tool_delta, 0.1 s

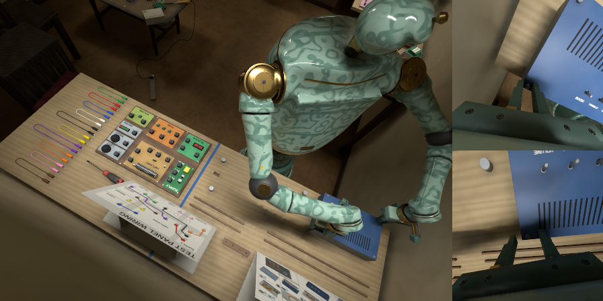R 463 945 144, 0 100 0, 94 0 -33, 44. L 739 945 178, 0 100 0, -98 0 20, 18. Base. Camera 1034, 9 89 44, 100 -10 0

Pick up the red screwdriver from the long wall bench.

R499497483500500502500 L500500488500500492500 B500500500
